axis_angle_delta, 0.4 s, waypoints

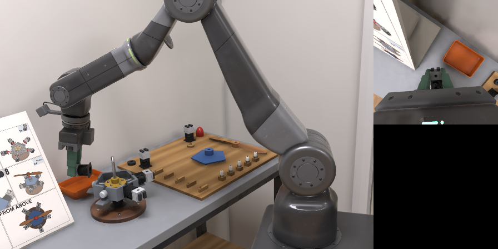R 638 31 928, 17 4 -99, 23 -97 0, 25. Base. Camera -26 988 1424, 32 -89 -33, -94 -32 -6

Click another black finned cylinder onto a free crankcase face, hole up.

position: -0.3 1.4 -2.8; rotation: 0.02 0.03 -1.00 1.3; gripper: 0.0
base: 0.0 0.0 0.0
